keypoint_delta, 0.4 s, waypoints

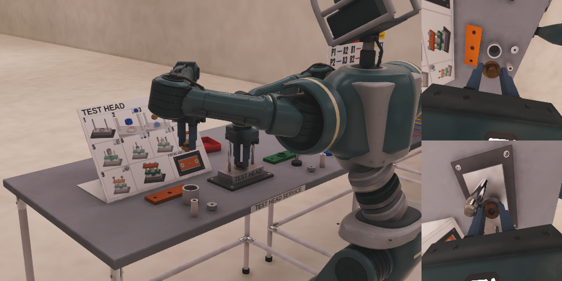R 104 568 1583, 0 100 0, 67 0 -74, 28. L -66 444 1390, 0 100 0, 67 0 -74, 35. Base. Camera 628, 0 30 95, 100 0 0

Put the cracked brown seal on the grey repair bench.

R509385506518501480480501521 L500500500477499525524499474 B500500500
